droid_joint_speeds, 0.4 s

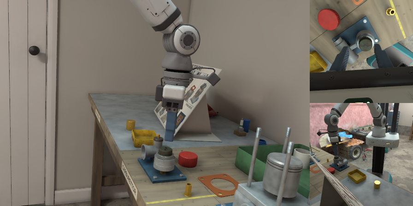R joints 25 40 93 0 48 -152, 591 -242 113, 0 0 -100, -79 -61 0, 52. Torso joints 484. Camera 123 -641 307, 70 69 -20, 71 -69 10

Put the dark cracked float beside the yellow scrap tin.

[0.02, -0.04, 0.08, 0.00, -0.04, -0.02, 0.53, 0.000]
